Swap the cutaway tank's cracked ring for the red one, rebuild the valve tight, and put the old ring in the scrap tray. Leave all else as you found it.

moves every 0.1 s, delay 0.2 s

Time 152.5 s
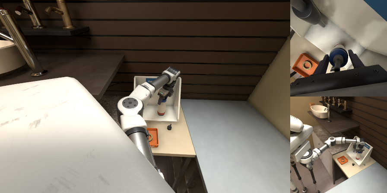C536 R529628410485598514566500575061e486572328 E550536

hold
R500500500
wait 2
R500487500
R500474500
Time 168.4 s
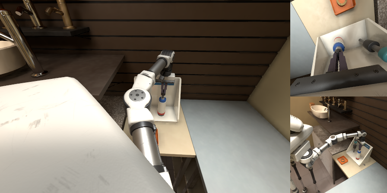C536 R529608410500600500403500525006e493563328 E550536

R501500500500552500500
R501500500500551501500
R501500500500551501500
R501500500500547501500
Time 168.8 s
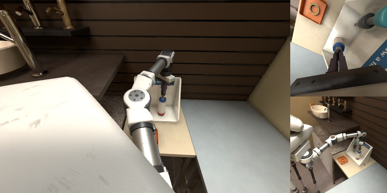C536 R529608410500600500444500583006e493564328 E550536

R501500499500536501500
R501500499500523501500
R501500499500511501500
hold
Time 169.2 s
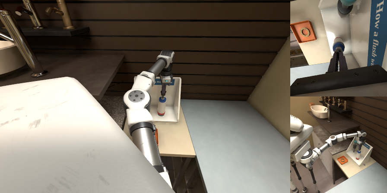C536 R529609410500600500503500600006e492564328 E550536

hold
R501500499500501500520
hold
hold
hold
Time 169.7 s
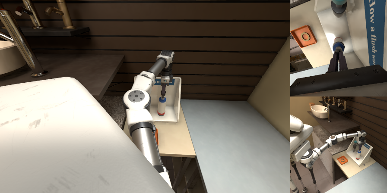C536 R529609410501600500512500599006e492564328 E550536

hold
hold
hold
hold
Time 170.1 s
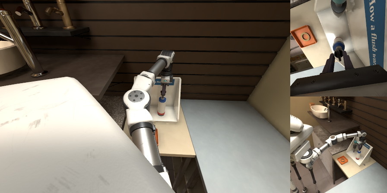C536 R529609410500600500512500599026e492564328 E550536

R500490500500500500540
R500478499500500500540
R501467492500500500540
R502463483500500500540
R501466472500500501540
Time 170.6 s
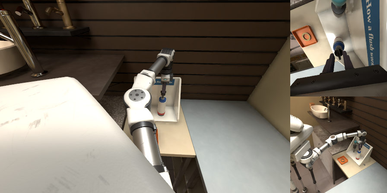C536 R529606410500600500512500599026e493562328 E550536

R501472464500500500540
R502480461500500500529
R502485462
R502491469e478498490
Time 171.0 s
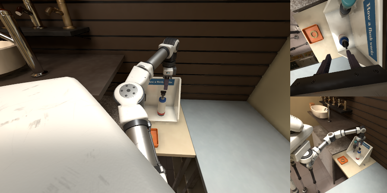C536 R530592402500600500513500599048e486555324 E550536

R501495477
R501499488
hold
hold
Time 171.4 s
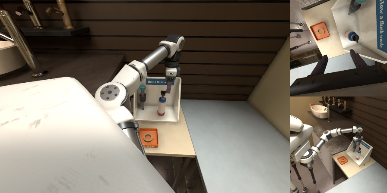C536 R531587388500600501513499599070e476553319 E550536

hold
hold
hold
hold
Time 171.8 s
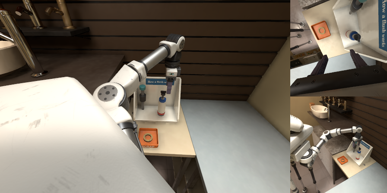C536 R531586386500600501512499599070e475553319 E550536

hold
hold
hold
hold
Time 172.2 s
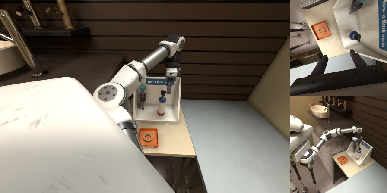C536 R531586386500600500512500599070e475553319 E550536

done
